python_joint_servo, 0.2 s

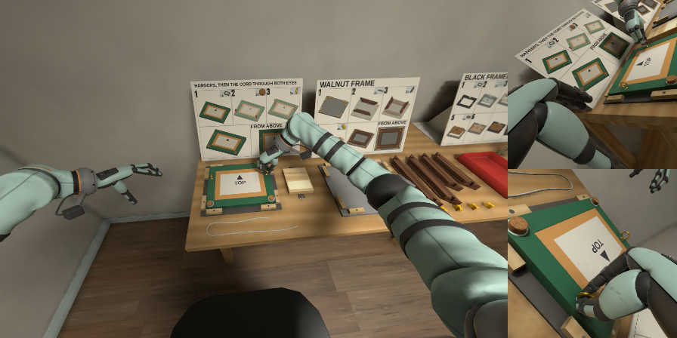R joints 62 34 -42 71 120 -95 -34, 541 -94 37, 0 -1 -100, -13 99 -1, 0, tips 13 30 105, 13 48 106, 5 37 62. L joints 12 71 -5 117 109 -54 1, 448 276 111, 12 -34 -93, -74 60 -31, 81, tips 13 10 103, 18 -89 104, 3 -90 105. Torso joints 253. Base. Head -5 42. Camera 136 -6 517, 66 -7 -75, -9 -100 1
right.servo_j([1.080, 0.599, -0.728, 1.232, 2.087, -1.652, -0.585])
right.gripper.move(0.000)
right.move_thumb(0.013, 0.030, 0.105)
right.move_index(0.013, 0.048, 0.106)
right.move_middle(0.005, 0.037, 0.062)
left.servo_j([0.207, 1.246, -0.088, 2.037, 1.903, -0.936, 0.009])
left.gripper.move(0.081)
left.move_thumb(0.013, 0.010, 0.103)
left.move_index(0.018, -0.089, 0.104)
left.move_middle(0.003, -0.090, 0.105)
torso.move(0.253)
base.move(0.000, 0.000, 0.000)
head.move(-0.087, 0.732)

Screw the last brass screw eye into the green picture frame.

right.servo_j([1.043, 0.636, -0.728, 1.330, 1.982, -1.538, -0.440])
right.move_middle(0.004, 0.037, 0.063)
left.move_middle(0.003, -0.089, 0.105)
